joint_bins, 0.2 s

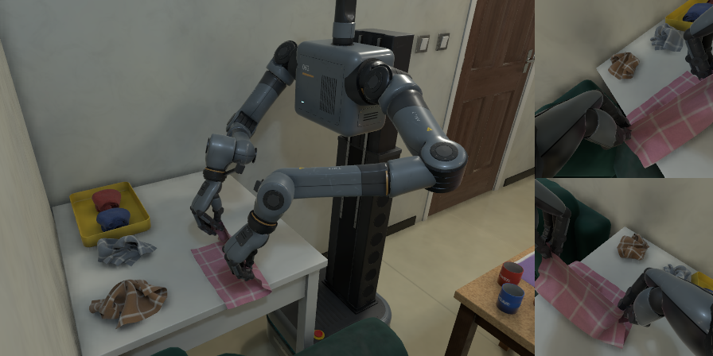R joints 38 13 -54 93 24 -82 66, 526 98 869, -27 18 -94, 96 10 -26, 0, tips 8 49 120, 23 39 120, 6 57 129, -13 48 121. L joints 21 69 -38 111 59 -60 40, 535 281 872, -26 -12 -96, -96 10 25, 0, tips 16 -42 123, 24 -51 125, 6 -48 125, -13 -47 121. Torso joints 688. Base. Camera 861 925 1477, -46 -76 -46, -86 51 0

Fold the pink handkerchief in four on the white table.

149 123 129 92 164 131 119 0 128 128 128 128 128 128 128 128 128 128 128 128 156 106 115 91 146 104 112 1 128 128 128 128 128 128 128 128 128 128 128 128 128 128 128 128
